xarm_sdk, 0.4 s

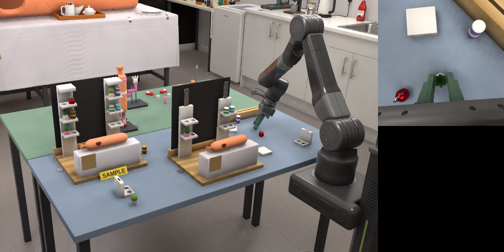R 585 -69 785, 24 30 -92, 78 -62 0, 21. Base. Camera -827 1280 1607, 76 -52 -40, -55 -83 3
arm.set_servo_cartesian([584.7, -69.2, 784.8, 179.7, -22.6, 51.4])
arm.set_gripper_position(164)
base.move(0.0, 0.0, 0.0)

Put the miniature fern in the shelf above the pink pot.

arm.set_servo_cartesian([584.0, -68.0, 803.0, 179.8, -22.5, 50.9])
arm.set_gripper_position(133)
base.move(-0.1, -0.2, 0.0)
